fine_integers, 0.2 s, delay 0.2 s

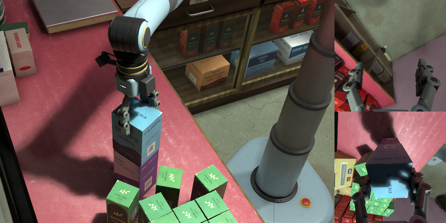R 481 -497 257, 7 11 -99, -88 47 -1, 74. L 615 241 264, 0 0 -100, 0 100 0, 104. Camera 1183 -370 1047, -68 -6 -73, -15 99 6
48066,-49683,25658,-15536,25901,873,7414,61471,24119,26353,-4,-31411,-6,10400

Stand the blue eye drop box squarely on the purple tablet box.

48111,-49695,25506,-15542,25910,865,10400,61493,24131,26342,-2,-31412,-7,10400
